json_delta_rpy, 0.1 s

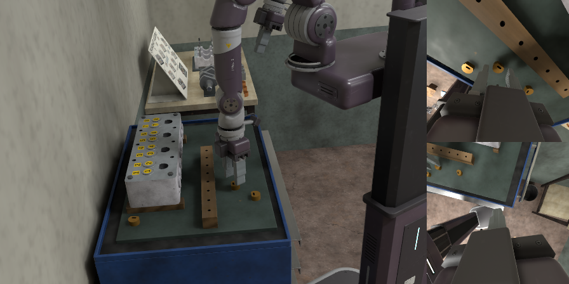R 343 160 272, 2 40 -92, 100 -4 0, 0. L 59 441 51, -1 0 -100, 100 5 -1, 40. Base. Camera -854 950 736, 78 -39 -48, -48 -87 -8

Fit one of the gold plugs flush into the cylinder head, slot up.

{"left": {"position": {"x": 0.4, "y": 1.1, "z": -4.8}, "rotation": {"roll": 0.4, "pitch": 0.0, "yaw": 0.0}}}
